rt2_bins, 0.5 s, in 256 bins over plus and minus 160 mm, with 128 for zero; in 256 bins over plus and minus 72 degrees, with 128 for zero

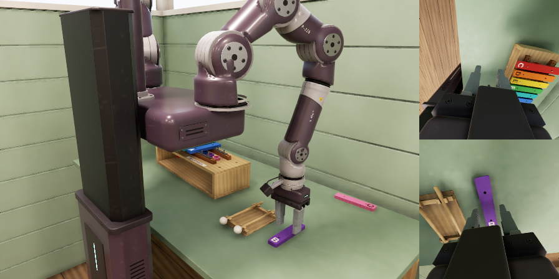R 256 -256 798, 1 -1 -100, 2 -100 1, 47. L 141 445 1016, 0 0 -100, 100 -6 0, 37. Base. Camera -423 -717 1298, 61 73 -30, 77 -64 0

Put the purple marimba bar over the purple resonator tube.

0 129 129 113 128 128 128 128 128 128 128 128 128 128 154 128 128 128
